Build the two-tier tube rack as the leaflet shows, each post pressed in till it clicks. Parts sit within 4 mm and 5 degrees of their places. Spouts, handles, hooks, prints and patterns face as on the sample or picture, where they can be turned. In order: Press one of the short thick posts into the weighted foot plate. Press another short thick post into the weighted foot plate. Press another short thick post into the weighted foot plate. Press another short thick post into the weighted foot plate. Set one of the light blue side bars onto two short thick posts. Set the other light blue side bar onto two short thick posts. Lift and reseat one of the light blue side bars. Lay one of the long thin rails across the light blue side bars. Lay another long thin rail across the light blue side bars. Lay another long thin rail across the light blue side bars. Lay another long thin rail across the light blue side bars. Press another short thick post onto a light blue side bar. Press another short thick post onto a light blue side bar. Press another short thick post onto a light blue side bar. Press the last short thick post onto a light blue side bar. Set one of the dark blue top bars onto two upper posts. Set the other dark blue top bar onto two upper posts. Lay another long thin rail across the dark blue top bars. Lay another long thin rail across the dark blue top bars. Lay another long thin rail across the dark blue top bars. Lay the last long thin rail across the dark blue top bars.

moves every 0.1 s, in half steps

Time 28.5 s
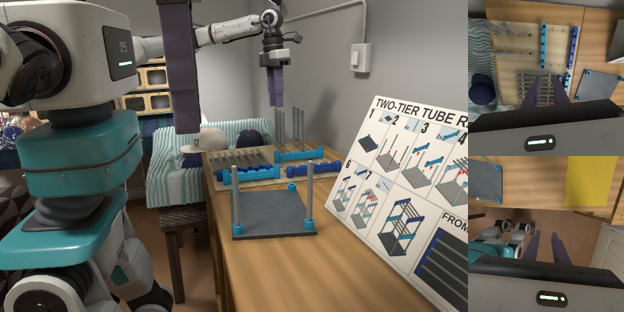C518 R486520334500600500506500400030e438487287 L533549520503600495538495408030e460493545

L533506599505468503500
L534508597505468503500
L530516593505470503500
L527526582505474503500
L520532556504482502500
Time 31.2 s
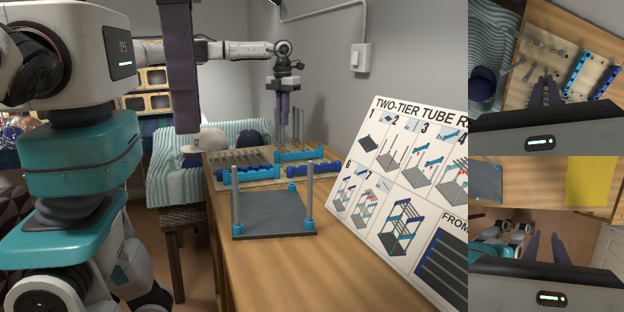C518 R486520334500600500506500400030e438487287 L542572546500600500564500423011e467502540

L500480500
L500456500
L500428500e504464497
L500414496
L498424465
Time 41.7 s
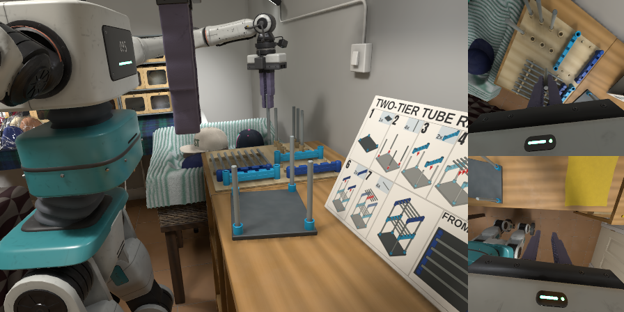C518 R486520334500600500506500400030e438487287 L527552528501600501575500434011e454494549

L455514397498484504500
L455514397498484504500
L455514397497486501500e510498494
L454512399498486499500e515490490
L454512399497484501500
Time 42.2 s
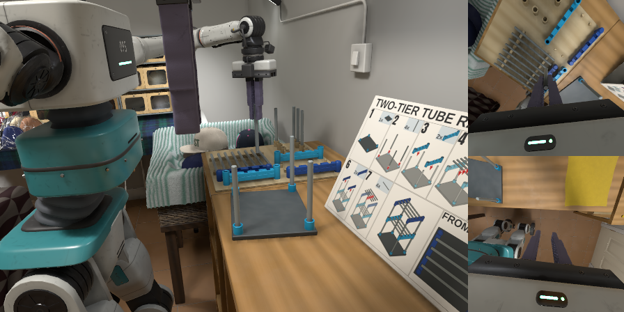C518 R486520334500600500506500400030e438487287 L513555498501600501584500446011e456493548

L454512399497484501500
L454512399499484502500
L454512399499486502500
L456514400497486501500
L459516403497484501500
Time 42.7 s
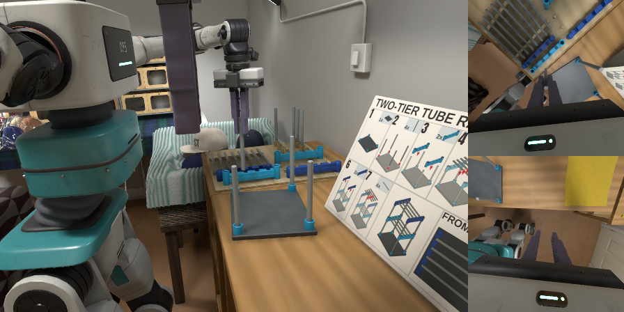C518 R486520334500600500506500400030e438487287 L500559470500600500591500459011e468493539

L461518411499486502500
L472524438500490500500e536502462
L485526465498494499500e518502478
L492516485
hold
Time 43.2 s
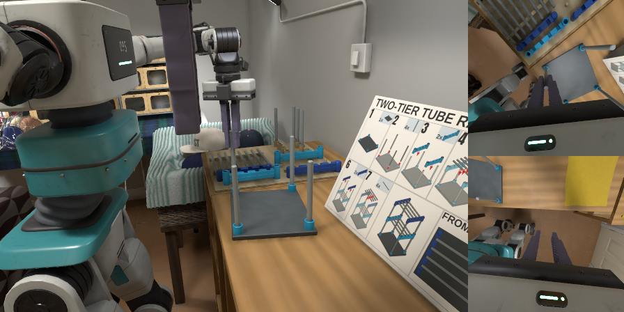C518 R486520334500600500506500400030e438487287 L495564458500600500594500465011e476494530

hold
hold
L502502501
L502506501
L500512500
L500518500
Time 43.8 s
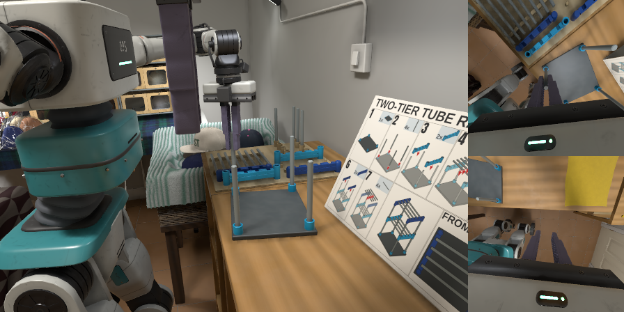C518 R486520334500600500506500400030e438487287 L495566458500600500594500465011e476494531

L500524500
L500528500
L500528500
L500526500
L500524500
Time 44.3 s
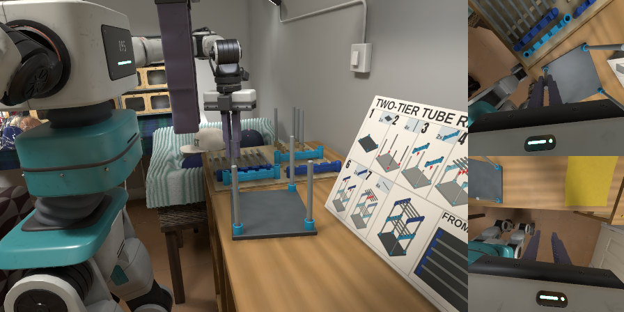C518 R485520334500600500506500400030e438487287 L495571458500600500594500465011e476497530

L501528503
L501530503
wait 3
L499520502
L499514502
L501508503
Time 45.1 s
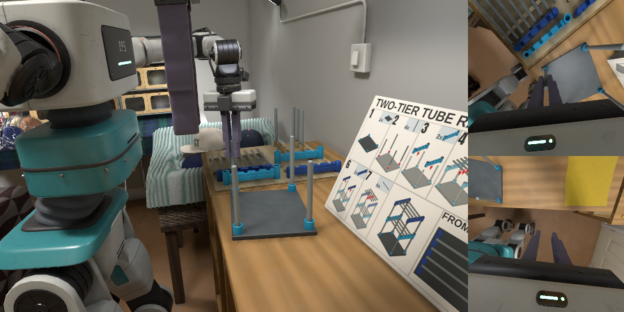C518 R486520334500600500506500400030e438487287 L495571458500600500594500465011e476497530

L501504503500500500515
L500502500
hold
hold
hold
hold
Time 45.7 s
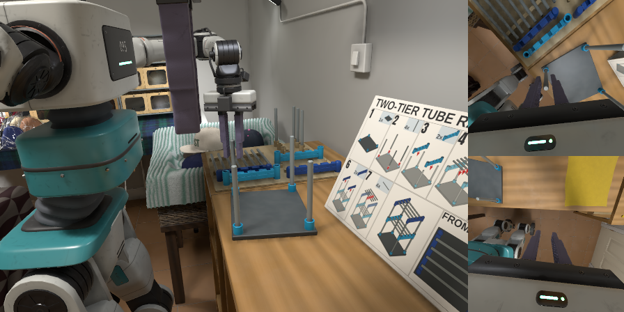C518 R486520334500600500506500400030e438487287 L495571458500600500594500465026e476498530

L502478501500500500497
L502452501
L500426500
L500418504502504501500
L514456525502530501500
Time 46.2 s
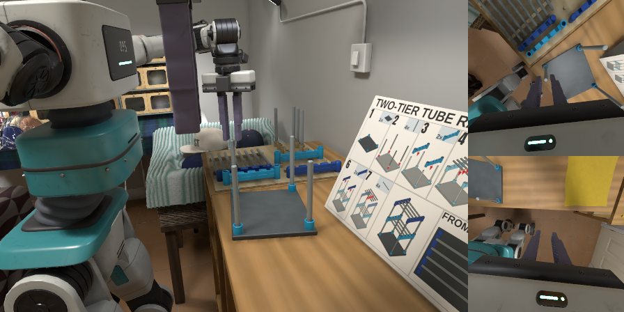C518 R486520334500600500506500400030e438487287 L495557458500600500593500464023e475491531

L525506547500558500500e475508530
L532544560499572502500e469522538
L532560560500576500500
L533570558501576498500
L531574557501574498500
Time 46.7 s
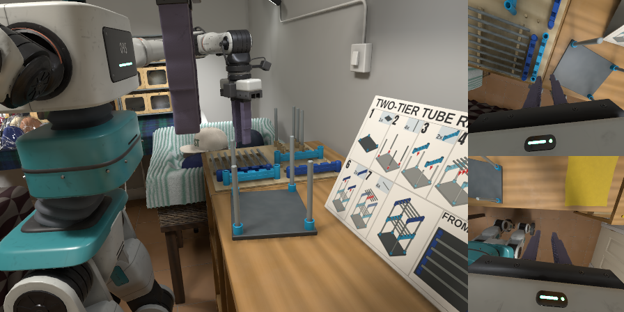C518 R486520334500600500506500400030e438487287 L503567473500600500553500415023e468497539

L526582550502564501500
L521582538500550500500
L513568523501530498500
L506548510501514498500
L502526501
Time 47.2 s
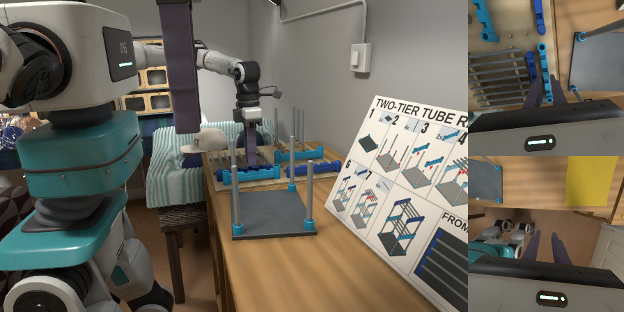C518 R486520334500600500506500400030e438487287 L508585482500600500518500402023e465506542

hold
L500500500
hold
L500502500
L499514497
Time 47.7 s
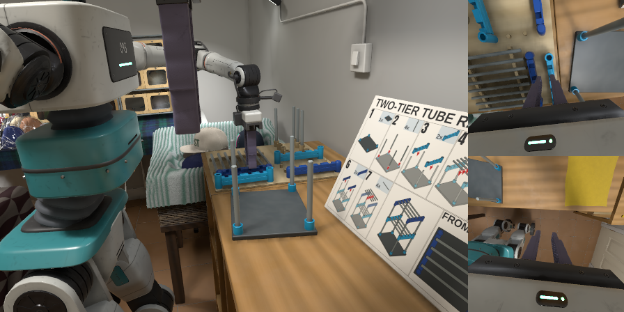C518 R486520334500600500506500400030e438487287 L508588482500600500517500401023e465506542

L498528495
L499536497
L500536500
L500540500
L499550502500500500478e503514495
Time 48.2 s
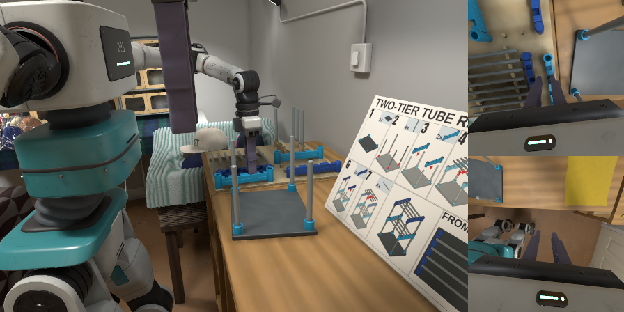C518 R485520334501600500506500400030e438487287 L508592481501600499517499401021e465508541

L499552502
hold
L498552512507500504500
R507500504 L505504498497500501506
hold
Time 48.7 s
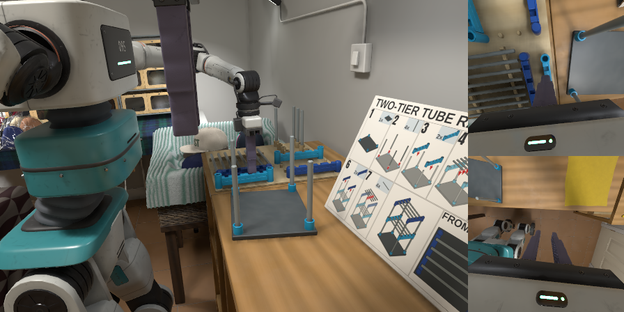C518 R486521334500600500506500400030e438487287 L509592479501600496517496402000e465508541

hold
L498504499
hold
hold
L496488498
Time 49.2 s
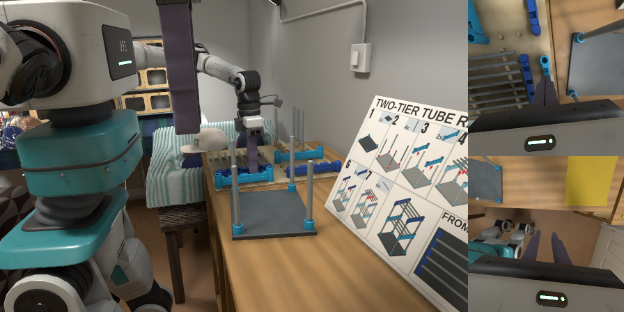C518 R486520334500600500506500400030e438487287 L509592479501600496517496401002e465508541

L494470499501500503524
L483462493500500516500
L466468487499500531511
L466488487499500531500
L476510490500500521500
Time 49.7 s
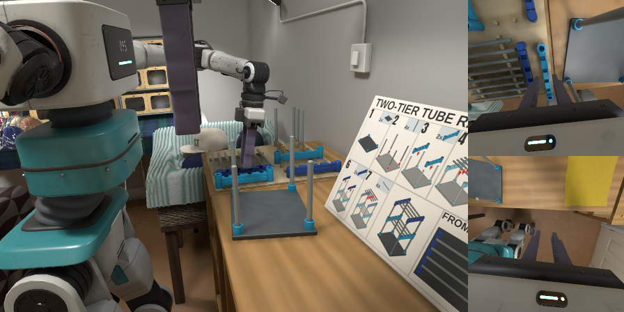C518 R486520334500600500506500400030e438487287 L503585477483598496517499402034e469506538

L487516495501500512500
hold
hold
hold
L500522500
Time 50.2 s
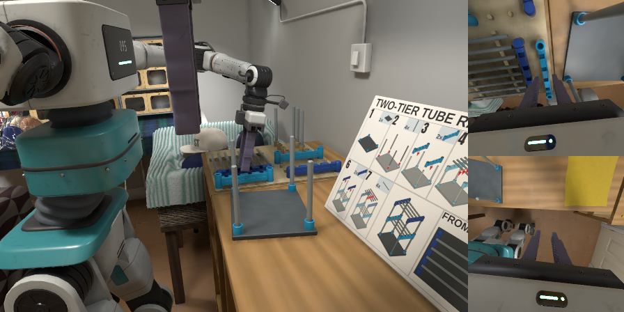C518 R486520334500600500506500400030e438487287 L502587476479598497517500402034e470507537

L500544500500498500500
L500552500500498500500
L502544501
L500526500
L500508500
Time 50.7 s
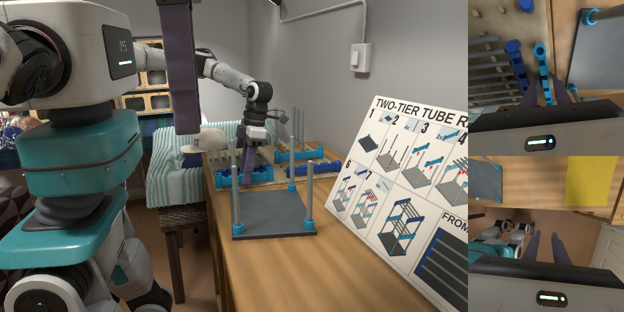C518 R486520334500600500506500400030e438487287 L502597476479598496518500402034e470512536

hold
L499500502500500500466
hold
L500500500
hold
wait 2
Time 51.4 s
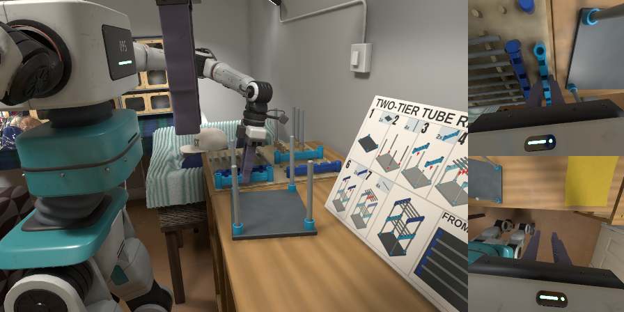C518 R486521334500600500506500400030e438487287 L502598477479598496518500402017e470512536

L500478500
L500454500
L502430496e498464508
L501416494e499460506
L502406488e505458498
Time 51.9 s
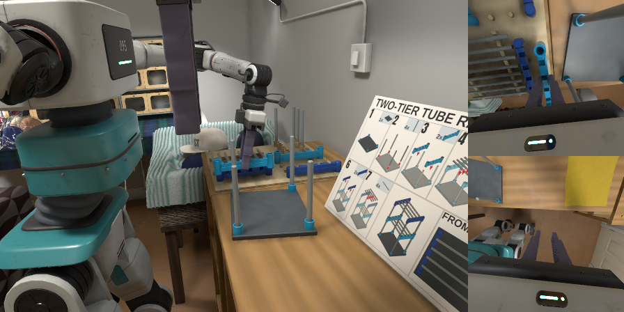C518 R486520334500600500506500400030e438486287 L502584476480598496518500402017e470505537

L502404483
L505404473500502500500
L508406464500504500500
L510414451500504500500
L511424436499504502500
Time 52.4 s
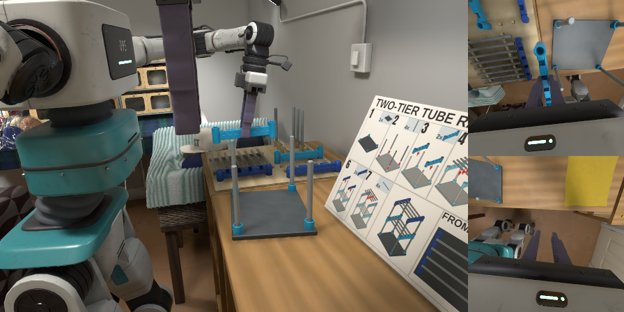C518 R486520334500600500506500400030e438487287 L504558467480598497516500401017e475495532

L514442422499506502500
L517458412500506500500e545470424
L520478407500506500500
L519494404500506500500
L520504402498508499500
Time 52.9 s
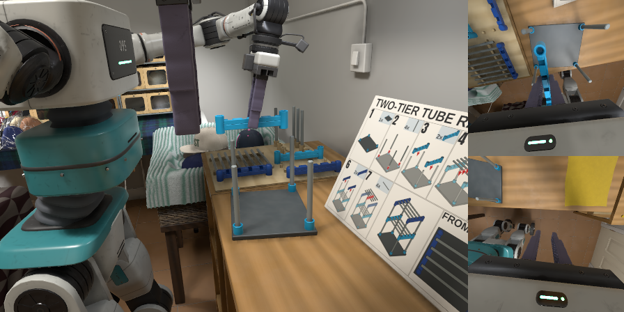C518 R486521334500600500506500400030e438487287 L508548443478598498510501401017e487489510

L521508400499508497500
L521510400499506497500
L520512402498506499500
L519516408498506499500
L517520416499506497500
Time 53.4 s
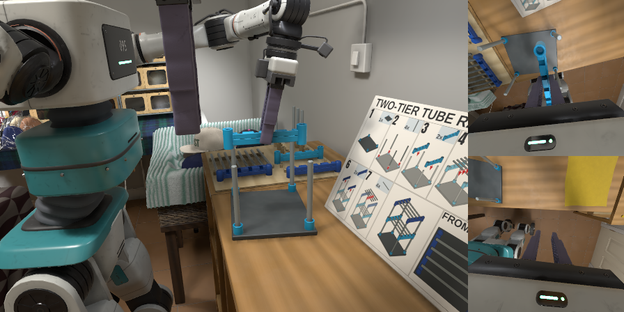C518 R486521334500600500506500400030e438487287 L514551417478598500504500400017e492491483

L513524441499504497500
L508524468
L504516488498502499500
hold
L502500501500500500500
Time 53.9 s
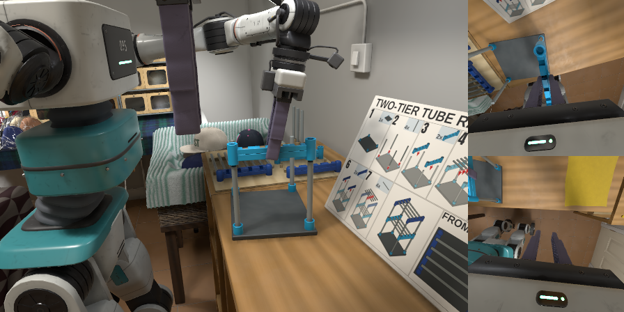C518 R486521334500600500506500400030e438487287 L515555408479598500501500400017e492493473

hold
hold
L501500503500498500500
L501504503
L500510500500498500500
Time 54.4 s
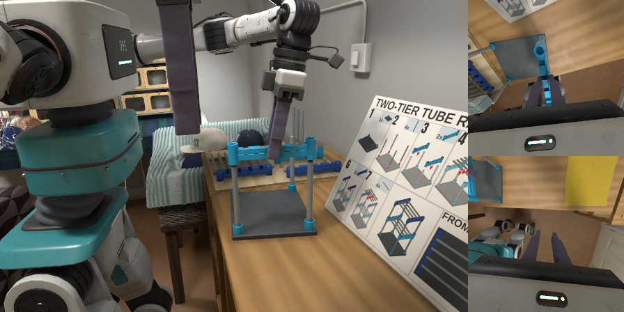C518 R486521334500600500506500400030e438487287 L516556408479598500502500400017e492493474

L500516500
L500520500
L500520500
L500514500
hold
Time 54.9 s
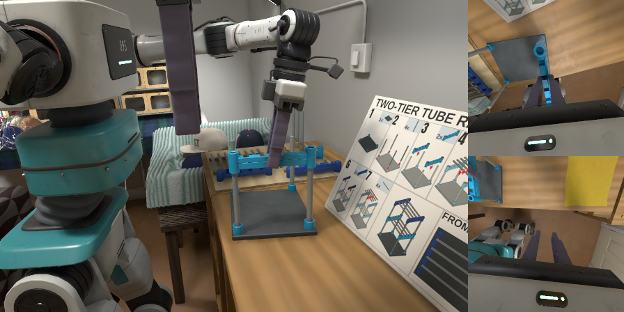C518 R486521334500600500506500400030e438487287 L516560408479598500503500400017e492495474

hold
hold
L500478500
L500456500
L498438499
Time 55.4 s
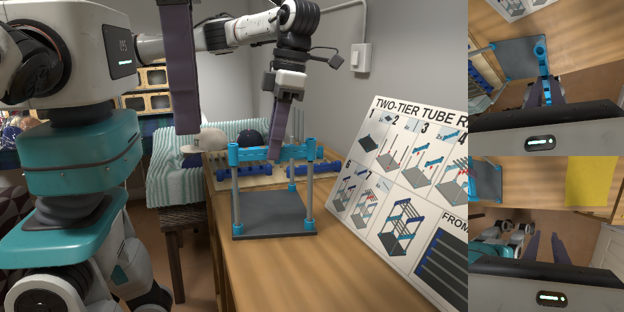C518 R486521334500600500506500400030e438487287 L516556408479598499503500400017e492493474

L498430499
L498438499
L500456500502502501500
L500478500
L500494500
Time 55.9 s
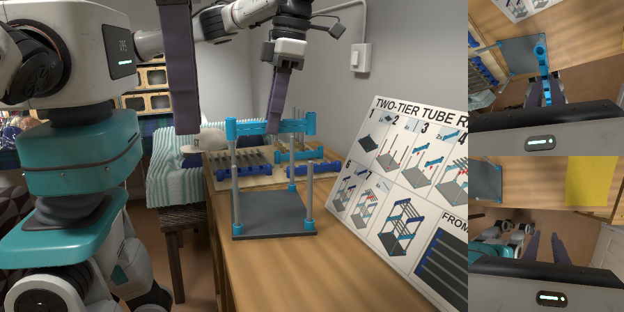C518 R486521334500600500506500400030e438487287 L515542408479598500502501400017e491486472

hold
hold
L500514500
L500530500
L500546500e502516508
L500552500
